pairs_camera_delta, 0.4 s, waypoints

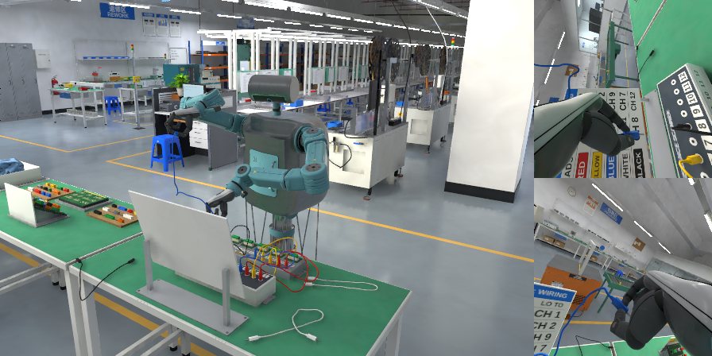R -347 -155 1588, -29 95 -12, -86 -31 -41, 0, tips 19 35 106, 19 56 106, 6 45 63. L -190 174 1555, -2 95 -31, 99 6 10, 0, tips 15 -36 124, 16 -57 125, 7 -44 63. Base. Camera 832, 1 -96 -28

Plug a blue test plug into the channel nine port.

R: position x=-1 y=-1 z=+1 rotation rx=-0.2 ry=-0.1 rz=+0.2 grip=+1 thumb thumb_x=+3 thumb_y=+16 thumb_z=-8 index index_x=+3 index_y=-15 index_z=-11 middle middle_x=+0 middle_y=+0 middle_z=+0 | L: position x=+0 y=-1 z=+1 rotation rx=-0.1 ry=+0.0 rz=+0.0 thumb thumb_x=+4 thumb_y=-24 thumb_z=-11 index index_x=+5 index_y=+24 index_z=-12 middle middle_x=+0 middle_y=-1 middle_z=+0 | base forward=-22 left=-60 turn_left=+4.0
